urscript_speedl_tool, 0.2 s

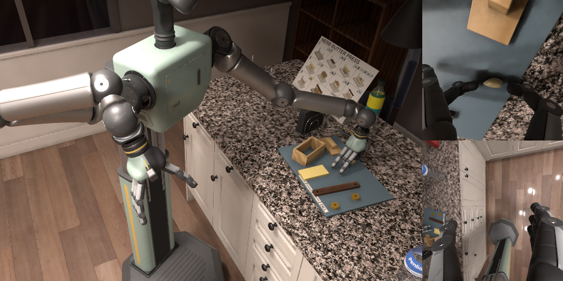R -102 736 673, 39 90 -18, -83 26 -49, 126, tips 0 -75 145, 23 74 147, 0 74 147, -23 74 147. L 625 1165 1289, 0 100 -1, 82 0 57, 45, tips 0 32 129, 23 -101 131, 0 -31 131, -23 -103 129. Base. Camera 1187, 1 63 77, 100 -1 0

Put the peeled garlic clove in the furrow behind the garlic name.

speedl(in_tool([0.000, 0.000, 0.000, 0.00, 0.00, 0.00]), a=5) # right
rq_move(0) # right
set_thumb([0.000, 0.000, 0.000]) # right
set_index([0.000, 0.000, 0.000]) # right
set_middle([0.000, 0.000, 0.000]) # right
set_ring([0.000, 0.000, 0.000]) # right
speedl(in_tool([-0.001, 0.002, 0.043, 0.00, 0.00, 0.00]), a=5) # left
rq_move(164) # left
set_thumb([0.000, 0.000, 0.000]) # left
set_index([0.000, 0.000, 0.000]) # left
set_middle([0.000, 0.000, 0.000]) # left
set_ring([0.000, 0.000, 0.000]) # left
set_base([0.000, 0.000, 0.00])
